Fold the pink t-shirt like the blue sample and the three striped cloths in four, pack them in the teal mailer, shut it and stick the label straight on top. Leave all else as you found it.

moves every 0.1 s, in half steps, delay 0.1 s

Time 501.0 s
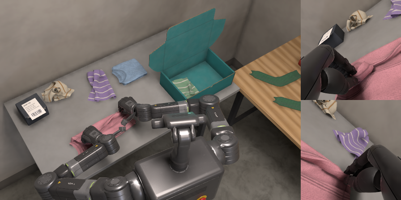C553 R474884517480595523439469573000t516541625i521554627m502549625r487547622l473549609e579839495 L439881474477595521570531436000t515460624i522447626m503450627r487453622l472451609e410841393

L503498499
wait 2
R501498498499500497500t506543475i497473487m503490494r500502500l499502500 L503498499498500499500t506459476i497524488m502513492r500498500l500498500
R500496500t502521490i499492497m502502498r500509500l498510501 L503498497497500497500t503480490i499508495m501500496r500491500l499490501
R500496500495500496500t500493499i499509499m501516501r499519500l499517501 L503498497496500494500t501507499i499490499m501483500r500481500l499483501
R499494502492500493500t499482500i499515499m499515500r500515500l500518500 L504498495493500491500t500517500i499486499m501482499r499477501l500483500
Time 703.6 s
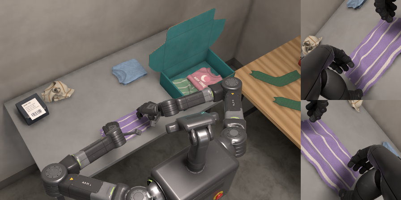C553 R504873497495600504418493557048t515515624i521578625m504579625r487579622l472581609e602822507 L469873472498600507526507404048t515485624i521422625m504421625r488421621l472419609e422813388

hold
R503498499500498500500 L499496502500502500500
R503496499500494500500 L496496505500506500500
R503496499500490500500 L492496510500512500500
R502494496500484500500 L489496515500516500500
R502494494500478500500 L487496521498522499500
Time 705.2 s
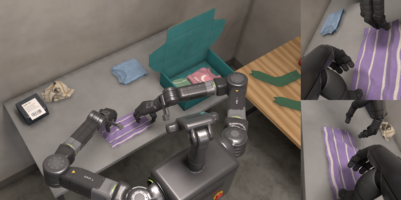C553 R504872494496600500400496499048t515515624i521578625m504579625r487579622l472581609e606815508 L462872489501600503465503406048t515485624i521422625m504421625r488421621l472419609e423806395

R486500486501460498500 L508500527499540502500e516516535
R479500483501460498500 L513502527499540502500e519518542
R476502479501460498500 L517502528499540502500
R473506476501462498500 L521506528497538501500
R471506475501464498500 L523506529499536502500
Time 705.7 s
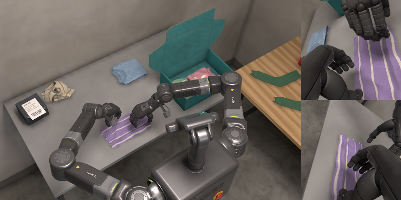C553 R499873490498600500406498466048t515515624i521578625m504579625r487579622l472581609e598815509 L466873496501600501437501423048t515485624i521422625m504421625r488421621l472419609e428811404

R471508475501468498500e450506501 L526508526500532500500
R471512475500472500500 L527510524500528500500
R473518476500478500500 L527516520500524500500
R476524479500484500500 L526522517502518501500
R479528483500488500500 L521528513502512501500
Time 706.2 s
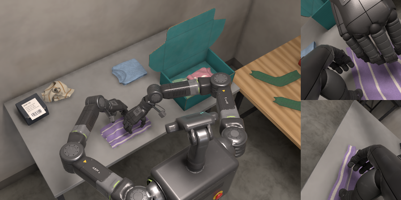C553 R492877485499600499416499446048t515515624i521578625m504579625r487579622l472581609e587818509 L472877502501600501421501439048t515485624i521422625m504421625r488421621l472419609e436817414

R485526485500492500500 L517528511500508500500
R489520489500496500500 L510522506
R492512493 L509512504500502500500
R497506497502498501500 L504504502
L503500499
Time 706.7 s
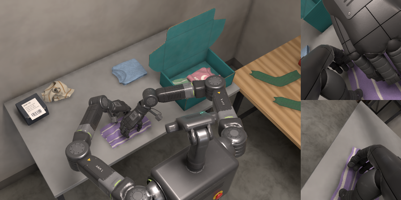C553 R489882483499600499418499443048t515515624i521578625m504579625r487579622l472581609e583821508 L475882504501600501418501442048t515485624i521422625m504421625r488421621l472419609e439821417

hold
hold
R501504498 L501504498
R500510500 L501510498
R500520500 L500520500
R499526502 L499526502
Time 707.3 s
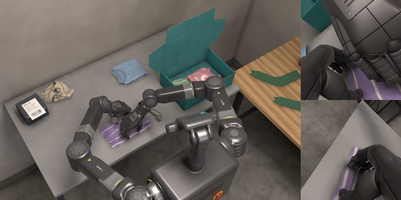C553 R489884483499600500418499442048t515515624i521578625m504579625r487579622l472581609e583823508 L475884504501600501418501442048t515485624i521422625m504421625r488421621l472419609e440822417

R499526502 L500524500
R499518502 L500516500e507504505
R501508498500500500500 L501508498
hold
hold
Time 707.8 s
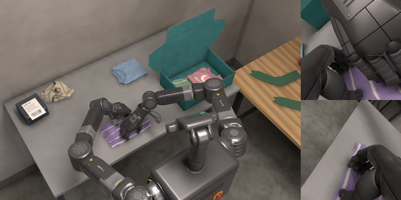C553 R489887484499600500418499442048t515515624i521578625m504579625r487579622l472581609e583825507 L475887504501600501418501442049t515485624i521422625m504421625r488421621l472419609e441823418

hold
Rt500505500i500495500m500495500r500495500l500496500 Lt500495500i500505500m500505500r500505500l500505500
hold
Ri500495500m500495500r500494500l500496500 Li500505500m500505500l500505500
Rt500504500i500495500m500495500r500494500l500495500 Lt500496500i500505500m500505500r500505500l500505500
Rt500504500i500495500m500495500r500494500 Lt500496500i500505500l500505500
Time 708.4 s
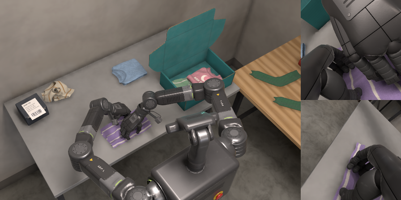C553 R489887484499600500418499442039t515518624i521572625m504573625r487572622l472576609e583825507 L474887504501600501418501442039t515481624i521427626m504428625r488427621l472426609e441823418

Rt500504500i500495500m500495500r500494500l500495500 Lt500496500i500506500m500505500r500504500l501505500
Rt500504500i500495500m500495500r500494500l500495500 Lt500496500i500506500m500505500r500504500l501505500
Rt500505500i500495500m500495500r500494500l500495500 Lt500495500i500506500r500504500l500505500
Ri500495500m500495500r500494500l500495500 Li500506500m500505500r500504500l500505500
Rt500505500i500495500m500495500r500494500l500495500 L499504497t501495500i500506500m500505500r500504500l500505500
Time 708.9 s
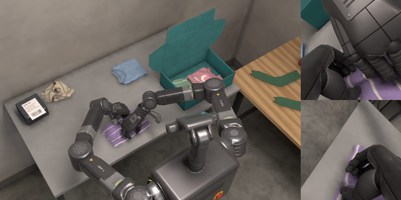C553 R489887484499600500418499442027t515522624i521564625m504565625r487562622l472568609e583825507 L475887505501600501418501442026t514476624i521436626m504435625r488433621l472434609e441823418

Rt500505500i500495500m500495500r500494500l500495500 Lt501495500i500506500m500505500r499504500l500505500
Rt500505500i500495500m500495500r500494500l500494500 Lt500495500i500506500m500505500r499504500l500505500
Rt500506500i500495500m500495500r500494499l500494500 Lt500495500i500507500m500505500r500504500l500506500
Rt500506500i500495500m500495500r500494499l500494500 Lt500495500i500507499m500505500r500505500l500506500
Rt501507500i500494500m500495500r500494500l500494500 Lt500494500i500507499m500505500r500505500l500506500
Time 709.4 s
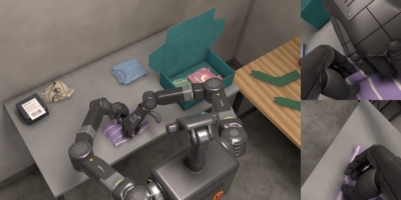C553 R489887484499600500418499442013t514528625i521556626m504556626r487552621l472558609e583825507 L474887505501600501418502442013t515471625i521445626m504443626r487441621l472444609e441823418

Rt501507500i500494500m500495500r500495500l500494500 Lt500493500i500507499m500506500r500505500l500506500
Rt501507500i500494500m500494500r500496500l500494500 Lt500498499i500507499m500506499r500505500l500506500
Rt501507499i500493498m500494499l501494500 Li500502499m500507499r500505500
Rt500507499m500494499 Lm500507499r500505500
Rt501510497i500494498m500497498 Lm500506499r500505500
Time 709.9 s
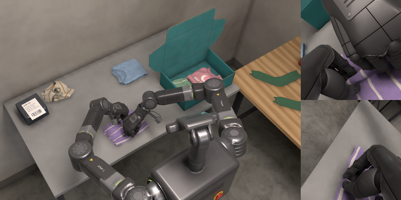C553 R489887484499600500418499442002t515533625i521549625m504550626r487547622l473550610e583825507 L475887505501600501418501442010t514474625i521449626m503449626r487448622l472451610e441823418

Rt503528489i498486494m501493496 Lt502478494i499512496m501504497r500505500
Rt506543477i497477488m502489493 Lt505461485i498520491m501508495
Rt507547472i495476486m502487492 Lt507449474i497527486m501511493
Rt508540476i495481489 Li497524486m501511494
Ri496480488m504485492
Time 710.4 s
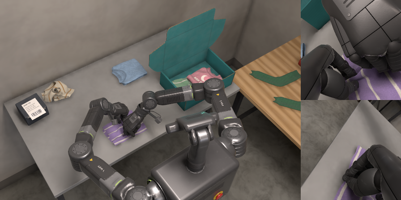C553 R489887484499600500418499442000t512545621i521543623m501552626r487547622l473549610e583825507 L474887504501600501418501442000t514466624i521453625m507452624r487453622l472451609e441823418

Rt509535477m504483492 Lt507456475
Ri497479487 Lt507456475i497526485m499512494
Rt508535477
hold
Lm501513493
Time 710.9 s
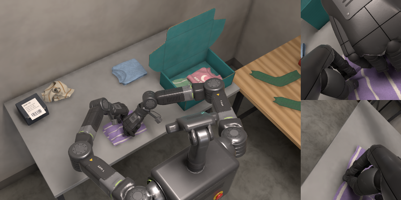C553 R489887484498600500418499442000t513546621i521544623m504554627r487547622l473549610e583825507 L474887505501600501418501442000t514465624i521451625m504452625r487453622l472451609e441823418

Lt507456474
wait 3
R503504497 L501500498
R503498497 L499496497t507455474
R503490497 L499488497499500502500
R502482494m501481490 L500478496
R500472494500498500500 L500470496499498502500
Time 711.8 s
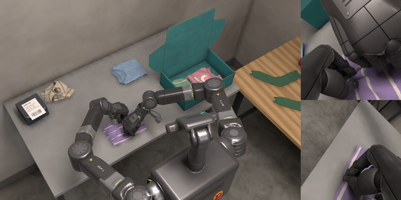C553 R489886484499600500418499442000t512547621i521543623m504555628r487547622l473549610e583824507 L474886504500600500418500442000t514465624i521451625m503452625r487453622l472451609e440822418

R500468494e498480504 L500466496499498502500
R502468496 L500468496499498502500
R501472498 L500472496499498502500
R501480498498498499500 L501480498
R501484498 L501486498497500501500
